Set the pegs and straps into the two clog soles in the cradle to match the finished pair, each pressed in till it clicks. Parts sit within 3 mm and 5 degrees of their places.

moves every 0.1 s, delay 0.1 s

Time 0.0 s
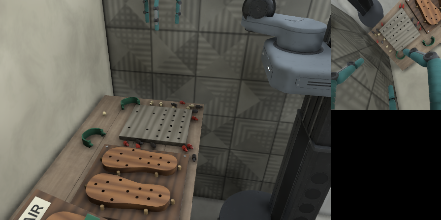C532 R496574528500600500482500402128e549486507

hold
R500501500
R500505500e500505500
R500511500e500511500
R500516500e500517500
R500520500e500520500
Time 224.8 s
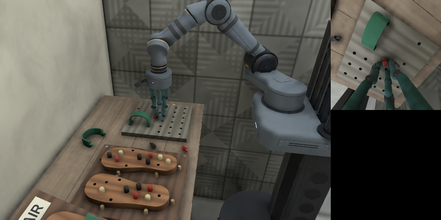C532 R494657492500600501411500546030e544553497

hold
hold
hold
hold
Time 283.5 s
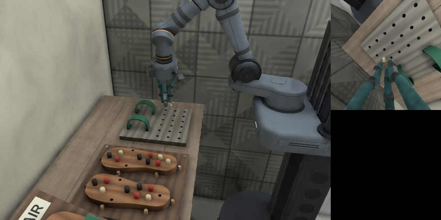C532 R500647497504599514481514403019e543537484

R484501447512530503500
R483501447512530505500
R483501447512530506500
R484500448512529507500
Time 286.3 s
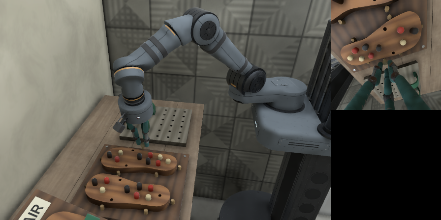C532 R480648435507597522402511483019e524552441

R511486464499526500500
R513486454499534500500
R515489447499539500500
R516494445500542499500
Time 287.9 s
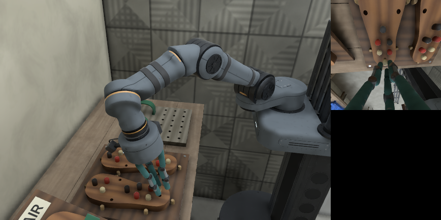C532 R495647383527596501453512587019e523565415

R500506500499500492500
R501507500
R503506499500500498500
R503505499
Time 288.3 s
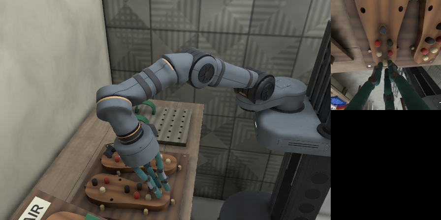C532 R495649383534594500454517587019e520571414

R501506499
hold
hold
R498501500
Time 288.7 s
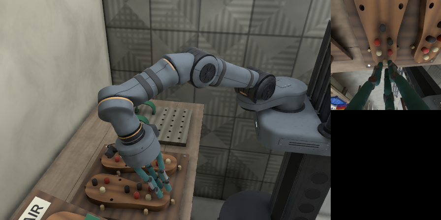C532 R496649383534594500454517587019e520571414

R498498500
hold
R500498500
hold
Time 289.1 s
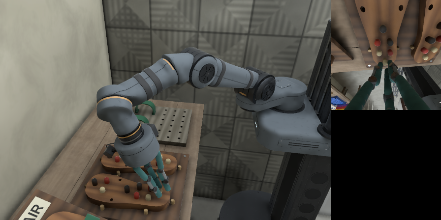C532 R496649383534594500454517587019e520571414

hold
hold
hold
R500499500500500496500
R500500500500500493500
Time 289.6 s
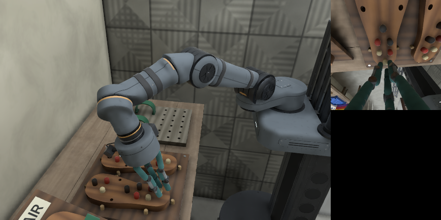C532 R496648383535594500454517587019e520571414

R500502500500500494500
R501504500
R501504500
R500503500
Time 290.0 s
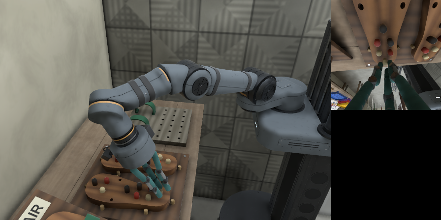C532 R496649383541591500455520587019e516580413

hold
hold
R500501500
R500498500
hold
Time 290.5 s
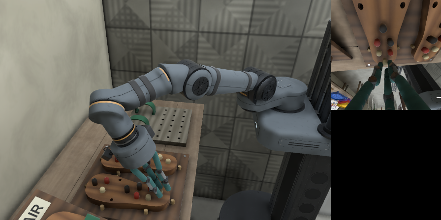C532 R496649383541591500455520587019e516580413

R500498500
hold
hold
hold
R506497502500497504500e509477507
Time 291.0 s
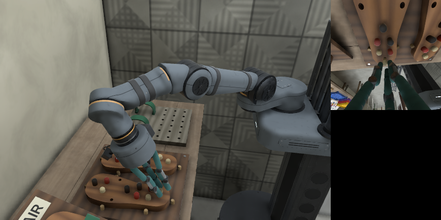C532 R496648383541591500455520587019e516579413

R514495504500495508500e519457514
R519494505499494510500e526453515
R522498506498493510500e530456514
R522504506499492509500
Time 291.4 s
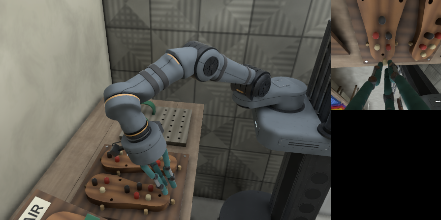C532 R500647384534594502449516585019e523565417

R514509504500495506500
R505511502
R499512501
R498509500
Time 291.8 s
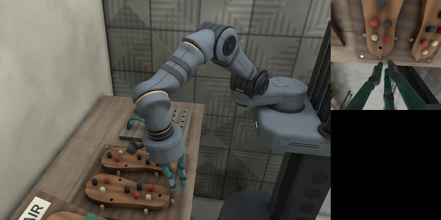C532 R507650386522597503441511580019e531556420

R496504499
R494500499
R494499499
R495498500
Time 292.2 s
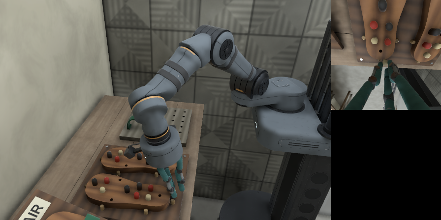C532 R506652385523597503441511580019e529558419

hold
R498498500
R499492500
R498486500500501500500
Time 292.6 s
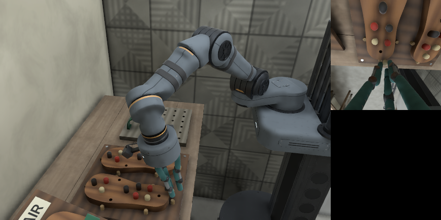C532 R505651385523597503441512580019e529559419

R492486498500504498500
R484491495500507495500
R479500493501509494500
R480505494501509495500
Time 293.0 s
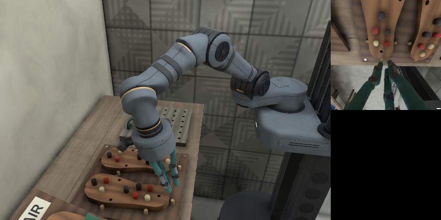C532 R501646385526597502446513583019e526561419

R489504496
hold
R500500500500500500500
R500500500
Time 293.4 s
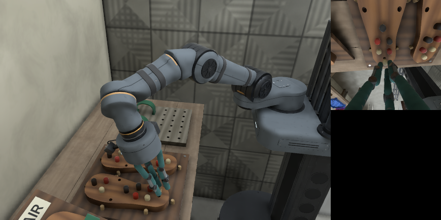C532 R495647383530595500453515587019e521569416

hold
hold
R500500500500501500500
R499501499499506497500
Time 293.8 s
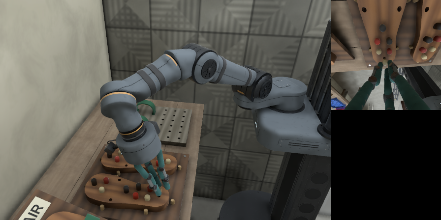C532 R495647383531595500453515587019e521569416

R498502499499511494500
R498502499499514492500
R498502499499513493500
R499501500500508496500
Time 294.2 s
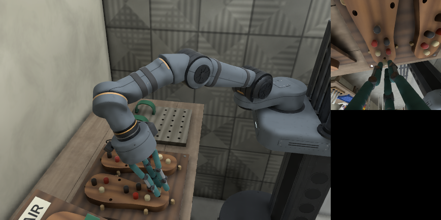C532 R495648383539592493470519593019e517573417

R500500500500503498500
hold
hold
hold
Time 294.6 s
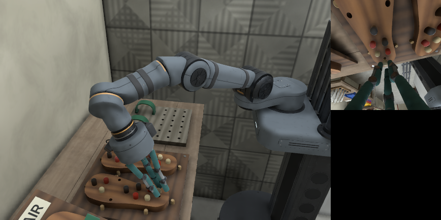C532 R495648382541591491475520595019e515576418

hold
R500501500
R500503500
R500504500
R500503500
R500503500
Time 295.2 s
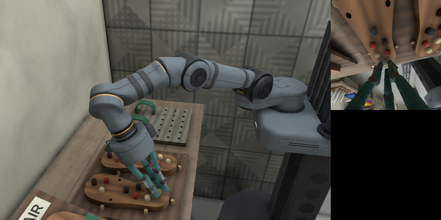C532 R495649382541591491475520595019e515576418

hold
hold
hold
R499505500500500500492
R499509500
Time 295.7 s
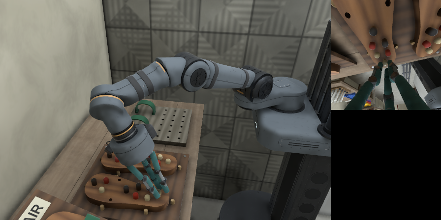C532 R495649383541591491475520595019e515576418

R499513500
R499516500
R499515499
hold
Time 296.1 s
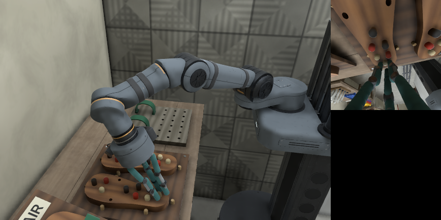C532 R495652382541591491475521595018e515577418

hold
R499506500
R500501500500500500510
R500500500500500500509
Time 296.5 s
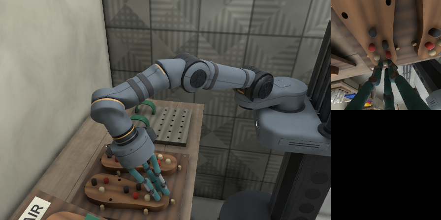C532 R495652382541591491475521595018e515577418

hold
hold
R500499499
R500490499
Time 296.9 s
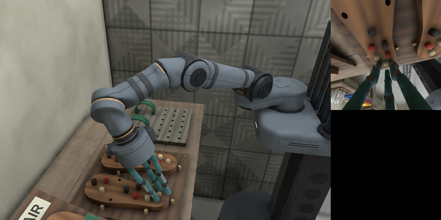C532 R495652383541591491475521595027e515576418

R499480502499499501500
R497471512499494502500
R494469524499489503540
R490478536499482504540
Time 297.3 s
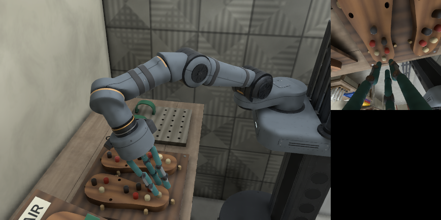C532 R495644384540591492471521593027e516573420

R489491546499476505540
R487498551499473506540
R487500552500473505540
R487500551501473504540
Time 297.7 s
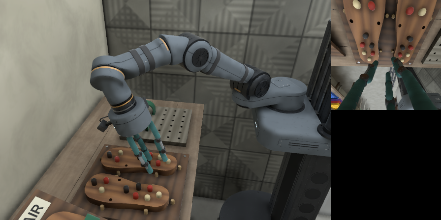C532 R490638403533594501441519579053e518564428

R487500551501473503540
R487500551502473502540
R486500552502473502535
R486500551503472501500
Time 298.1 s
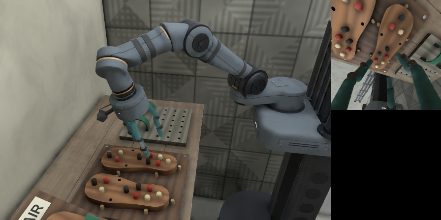C532 R484638425525596514414515549089e519558437

R487500550503473500500
R487500551504473499500
R487500551505473498500
R486500550505474497500
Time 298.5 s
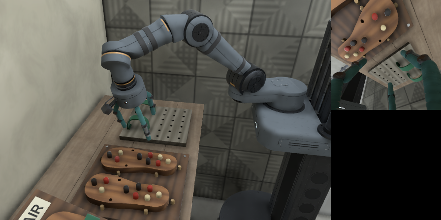C532 R478638447516595527402514511115e520554447

R487502548505475497500
R490507542505480497500
R494513532504487498500
R497516519502493499500
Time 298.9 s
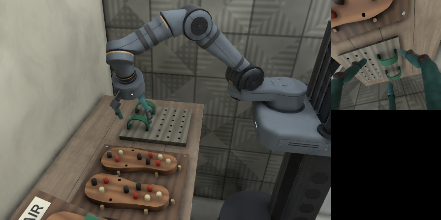C532 R473639468509592538405519476115e521553454

R500515510
R501509504
hold
hold
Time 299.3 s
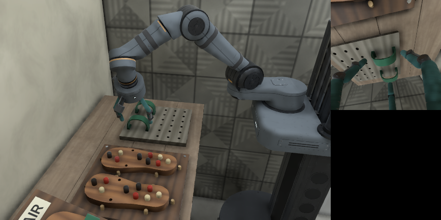C532 R473645474507591540407521470115e519554457

hold
hold
R501510504
R502520508500501500500
R501521509
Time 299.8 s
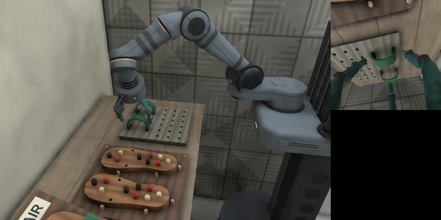C532 R473646474507591540407520470115e519554457

R501516507
R501509503
R501503501500500501476
hold
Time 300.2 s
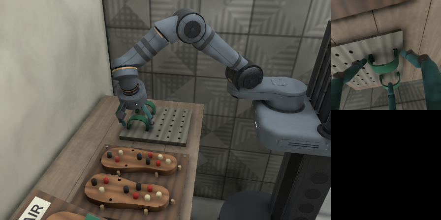C532 R474654477508591540406521471115e517556459

hold
hold
hold
hold
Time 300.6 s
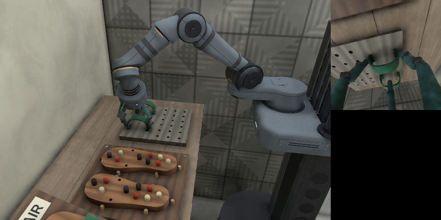C532 R474654477507591540406520471101e517556459

hold
hold
R500499500
R500495500
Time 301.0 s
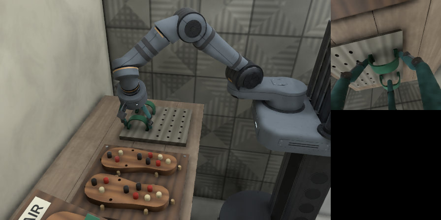C532 R474654477507591540406520471099e517556459

R500491500
R500488500
R500485499500499500500
R498477492499495499500
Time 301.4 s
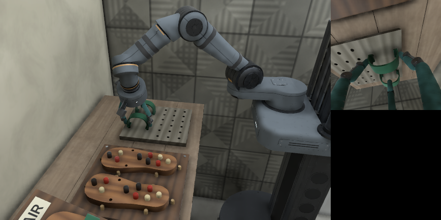C532 R474651477507591540406520471099e519554459

R496471482497490499500
R493478466496481498500
R491490453495473498500
R489497446495469499500
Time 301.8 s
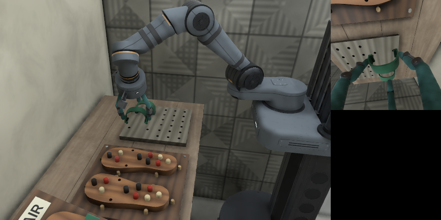C532 R472641472503593538410519460099e523550456

R489499446495469500500e508499485
R490500446495469500500
R490500447496469501500
R489500445498468502500
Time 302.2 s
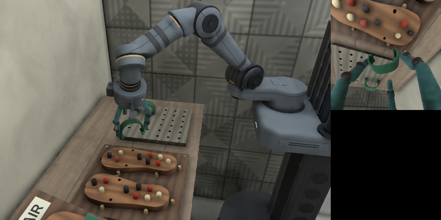C532 R467640446488595529443517420099e526550448

R489500445499469503500
R489501446500470503500
R489501448501472504500
R489503449502475504500
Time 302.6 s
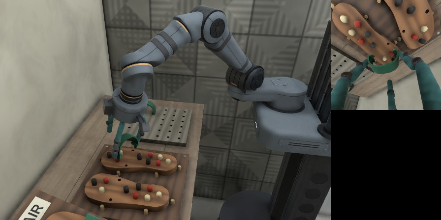C532 R462640422474595518485515402099e528551439

R490504450502478504500
R490505453502482504500
R491506459502486504500
R493505468501489503500
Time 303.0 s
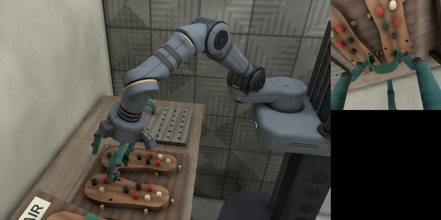C532 R458641401464593511517519403099e528556428

R495504478500493502500
R497501489500497501500
hold
hold
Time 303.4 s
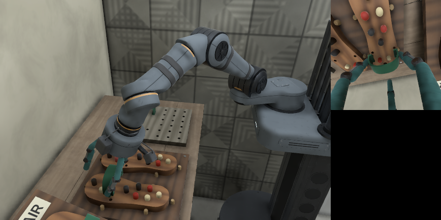C532 R455643390460591509528521406099e528560421

hold
hold
hold
R502504500
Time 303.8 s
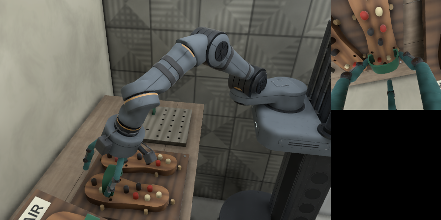C532 R455643390460591508528521406099e528560422

R503507501500501499500
R502507501
R500506500
R500506500
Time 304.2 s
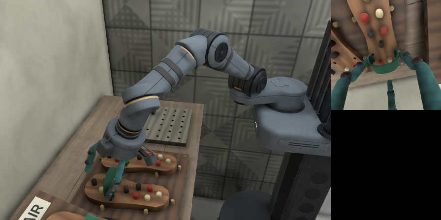C532 R456645390461592509527521406099e527561421

R500506500
hold
hold
hold
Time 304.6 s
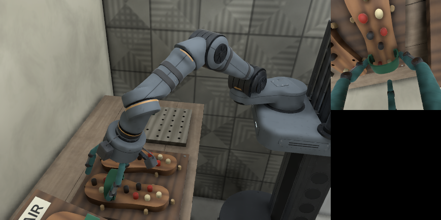C532 R456648390461592509527520406099e527561421

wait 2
R500503500
R500507500
R500508500
R500509500
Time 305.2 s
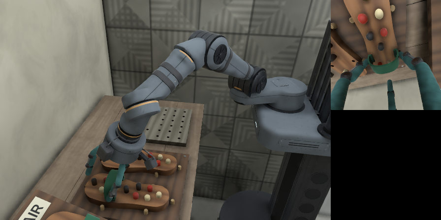C532 R456648390461592509527520406099e527562421

R500513500
R500518500
hold
R500518500
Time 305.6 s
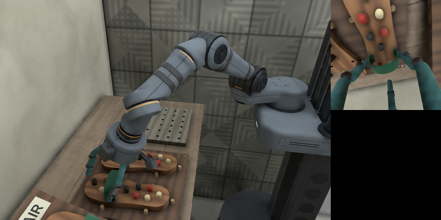C532 R456649390460591508527520406099e526562421

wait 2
R500509500
R500501500500500500500
R502500500
R503499500
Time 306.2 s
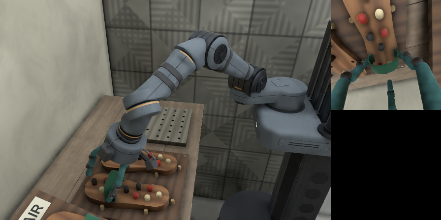C532 R456649390460591508527520406099e527562421

hold
R501499499500500500513
hold
hold
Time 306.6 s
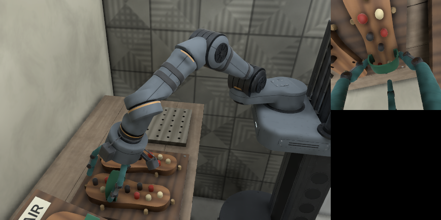C532 R457649390460591508527520406099e527561422

R500500500
hold
hold
R500499500
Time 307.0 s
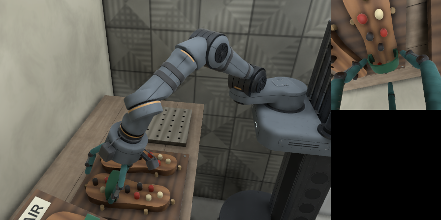C532 R457649390460591508527520406112e527561421

R500490500
R500479502
R503471512499505499500
R505469524498510498503
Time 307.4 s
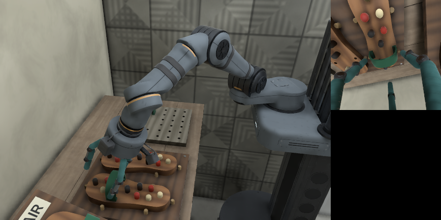C532 R457643391460591508526520406112e528559422

R507479539498517496500
R508492550498522495500
R509500555498524495500
R510501557498525496500
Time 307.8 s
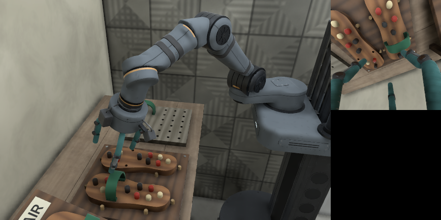C532 R460635409468594514501515401115e530552431

R511500556499525497500
R511500555500525497500
R510501555500526497500
R510501555501525497500
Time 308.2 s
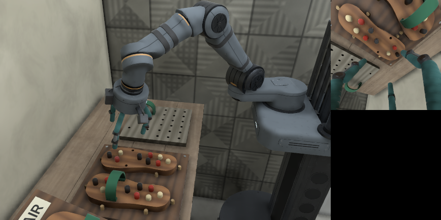C532 R465635433479595522465513407115e530548443

R510500556502525498500
R510500555503525499500
R510502555503524499500
R509503555504522499500
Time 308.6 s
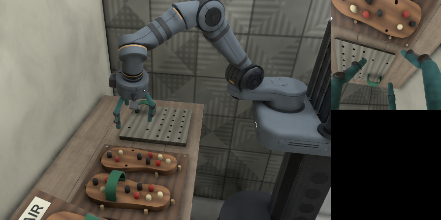C532 R470636457491595530433516427115e529546453

R510505554504521500500
R510507551504518501500
R509509549504516501500
R509511548504514500500
